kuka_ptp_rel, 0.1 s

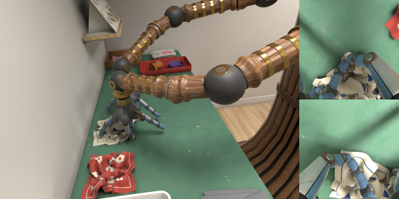R joints 17 83 -109 63 92 -70 -19, 815 -77 19, 0 -1 -100, 41 91 -1, 0, tips 0 -8 178, 153 0 150, 0 7 176, -141 0 161. L joints 19 72 -90 63 74 -81 -48, 815 74 19, -1 -1 -100, 6 100 -1, 0, tips 0 8 177, 153 0 151, 0 -12 177, -140 0 160. Torso joints 322. Base. Camera 708 800 644, 0 -85 -52, -99 7 -10

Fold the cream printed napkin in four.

R: PTP_REL {A1 0.07, A2 0.21, A3 0.18, A4 0.17, A5 0.05, A6 -0.24, A7 0.05}
L: PTP_REL {A1 0.40, A2 0.16, A3 0.10, A4 0.55, A5 0.03, A6 -0.31, A7 0.09}
